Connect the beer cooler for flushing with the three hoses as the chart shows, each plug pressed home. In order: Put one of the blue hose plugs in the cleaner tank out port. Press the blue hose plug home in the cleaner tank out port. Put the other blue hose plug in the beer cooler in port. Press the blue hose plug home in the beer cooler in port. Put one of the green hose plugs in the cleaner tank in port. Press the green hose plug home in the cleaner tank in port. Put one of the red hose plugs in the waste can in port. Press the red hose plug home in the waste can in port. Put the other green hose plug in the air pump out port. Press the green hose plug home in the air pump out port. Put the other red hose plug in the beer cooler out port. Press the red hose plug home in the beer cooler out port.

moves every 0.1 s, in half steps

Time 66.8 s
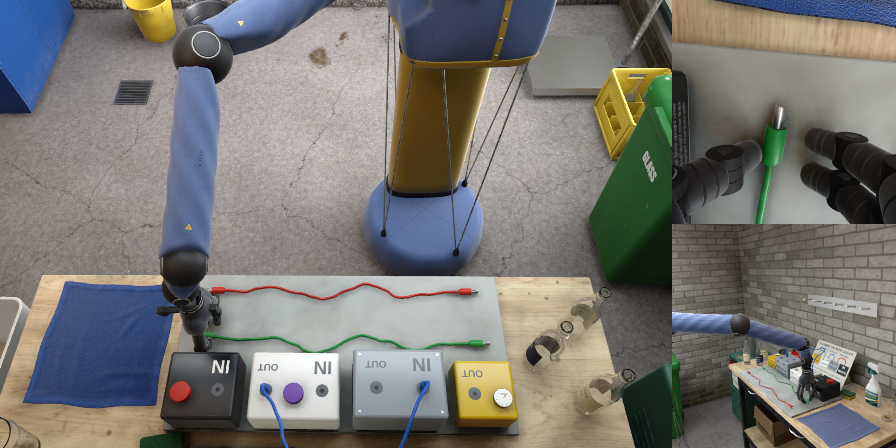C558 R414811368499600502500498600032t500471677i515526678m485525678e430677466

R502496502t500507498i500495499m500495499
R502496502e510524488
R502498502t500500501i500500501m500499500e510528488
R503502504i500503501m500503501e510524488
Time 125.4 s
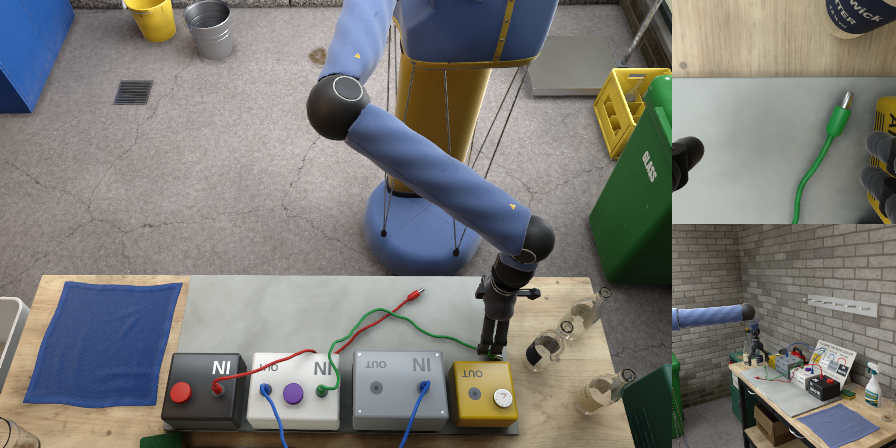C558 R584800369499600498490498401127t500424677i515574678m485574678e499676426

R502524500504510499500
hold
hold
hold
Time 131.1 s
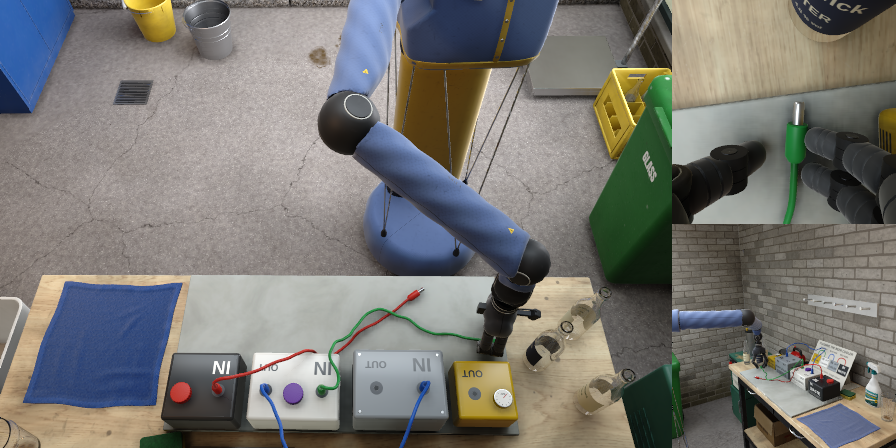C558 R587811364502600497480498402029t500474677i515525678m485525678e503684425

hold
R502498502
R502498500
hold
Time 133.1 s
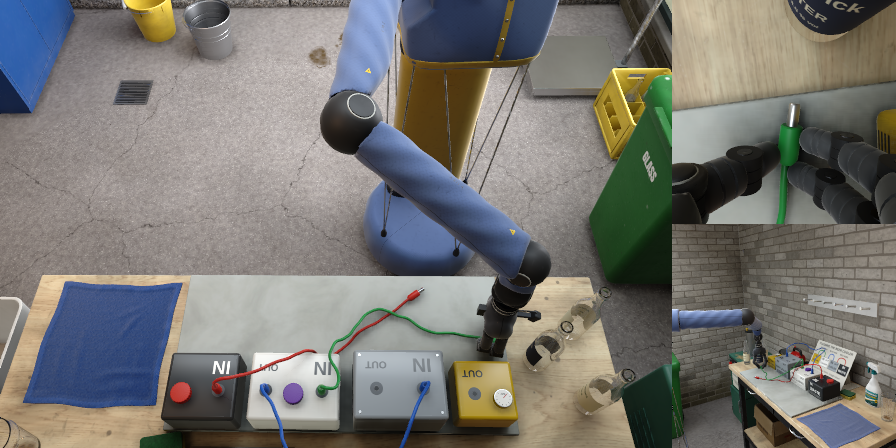C558 R587812363502600497480497402010t500486676i515521677m485514678e504684425

R500492502
R500486502
R502480502
R503478504
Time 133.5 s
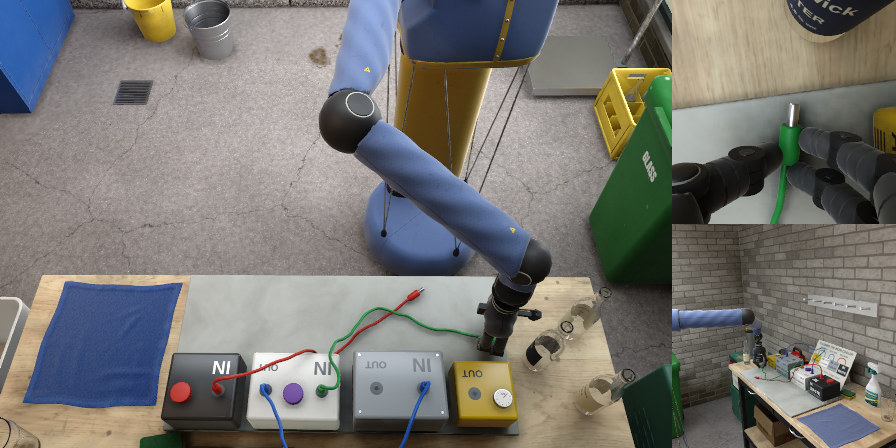C558 R587810363502600497480497402007t500488676i515520677m485513678e503683425

R503484504
hold
hold
R500478502496492501500t500526486i500480492m500477490
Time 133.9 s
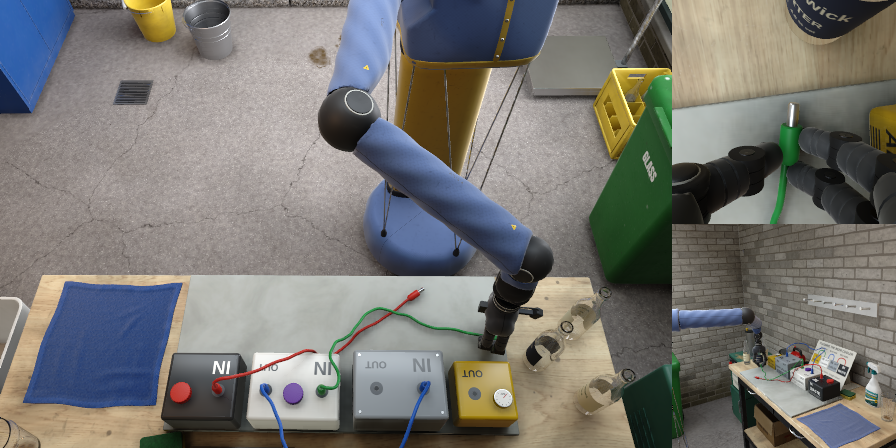C558 R587808363502600497480497402007t500488676i515520677m485513678e503682425

R499458504492484503500t500530482i500477490m500474487
R496450503488476504500t500531482i500476490m500473487
R496456501486470504500t500529484i500477491m500475488
R493456495485466506500t500525486i500480492m500477489e488458504
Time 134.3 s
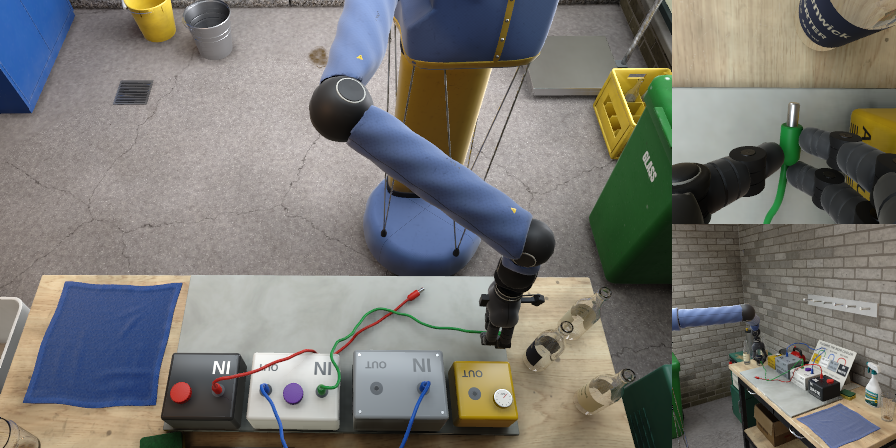C558 R586799363501599489497489401006t500489675i515521677m485513678e499675426

R491458491485466508500t500522489i500483493m500480491
R492458487485466508500t500518491i500486495m500483493
R488462486485468508500t500515493i500488496m500486494
R487464484485468510500t500511495i500491497m500489495
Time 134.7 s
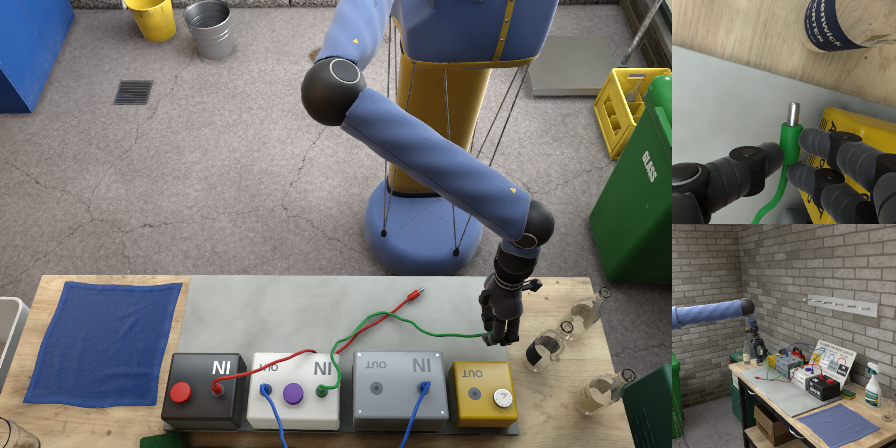C558 R583791360500597478523478405006t500488675i515521678m485514679e496665427

R487468482485468510500t500507497i500495498m500491496e493468505
R487470478484468513500t500503499i500498499m500494498
R484472476484468513500m500494498
R484474474486468514500
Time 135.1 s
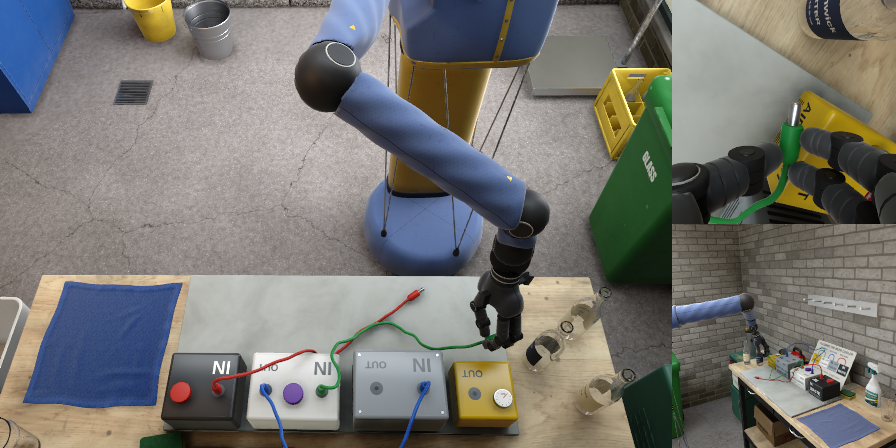C558 R580785354498594466547471417008t500487676i515522678m485514679e493658429

R485476470486468514500
R485480468484468516500e501476504
R485484470484470516500t500502499i500498500m500498499
R488486475488476514500t500501502i500498501m500497501
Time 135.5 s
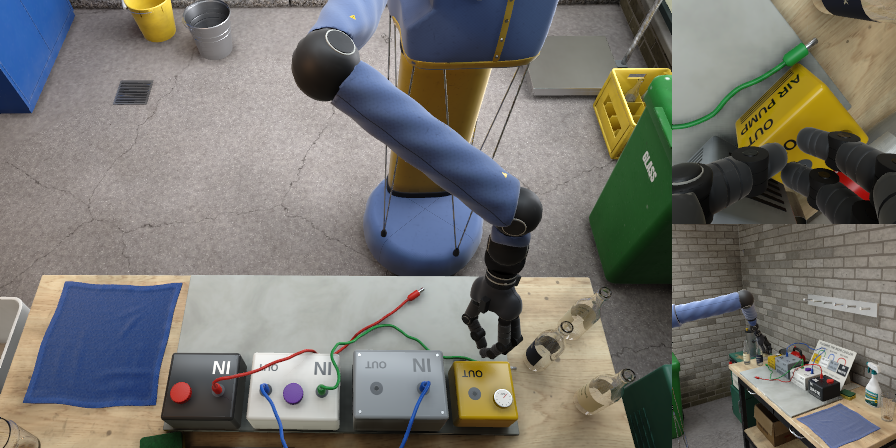C558 R576781348497590457567470432000t500491675i515519677m485509677e493652430

Rm500498501
R500498500498498502500i500497501
Ri500496500
R502496502t500495500i500494500m500504500
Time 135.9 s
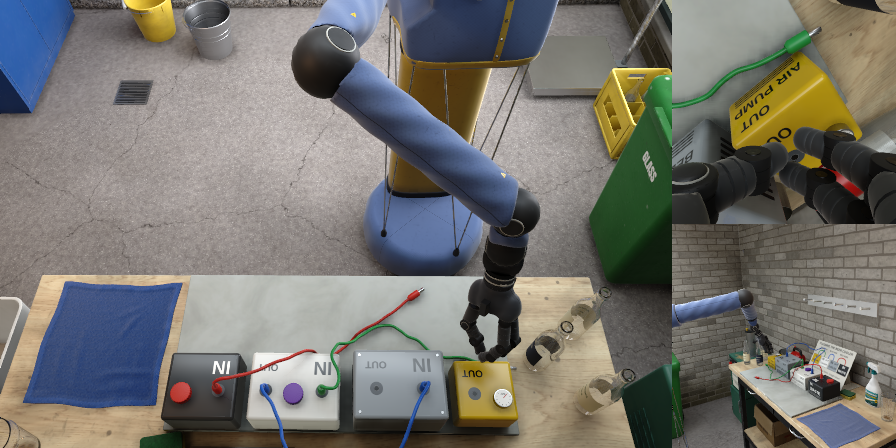C558 R575780345496588453573471439000t500492677i515516678m485507678e493652430

Rt500487500i500504500m500513500
Rt500485499i500514500m500515499
R503498504t500482500i500517500m500520500
Rt500479501i500521501m500523501
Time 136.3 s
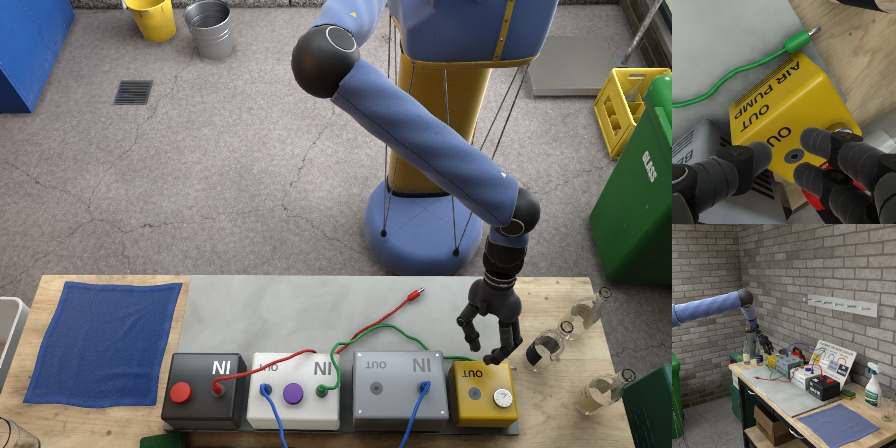C558 R575780345496588453573470438024t500477676i515525678m485521677e493652430

Rt500473501i500525501m500528501
Rt500468500i500531500m500533500
Rt500469501i500530500m500530500
Rt500471499i500527499m500530499
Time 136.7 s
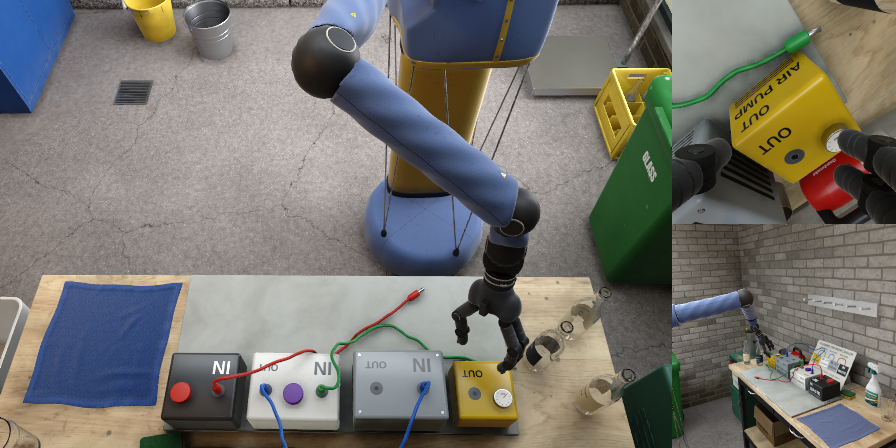C558 R575780345496588453573470438093t500441678i515557679m485557679e493652430

Rt500469498i500528499m500530499
Rt500479500i500517501m500518501
R500496516505506495500t500501499i500501499m500499499
R499496535513516490500t500502500i500499500m500497500
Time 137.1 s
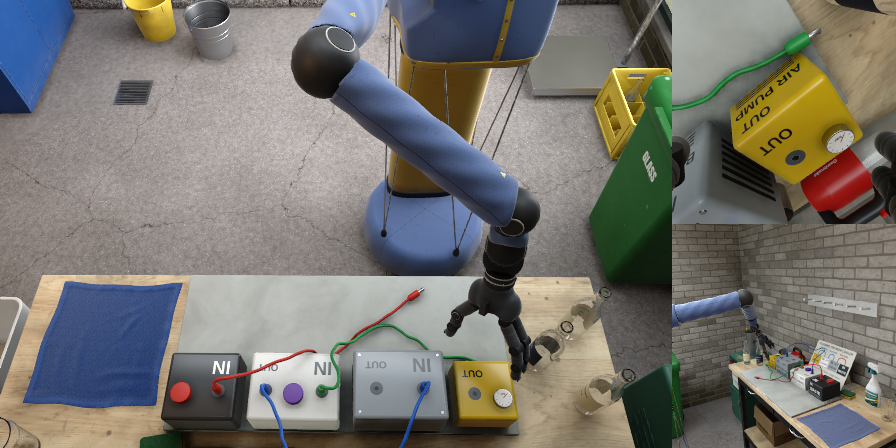C558 R575780346497589455571470437144t500415678i515581679m485582679e492652430

R497498547516524487500t500503499i500500499
R499498551518528487500
R499500549519530489500e490512501
R497500547519530489500e490510501
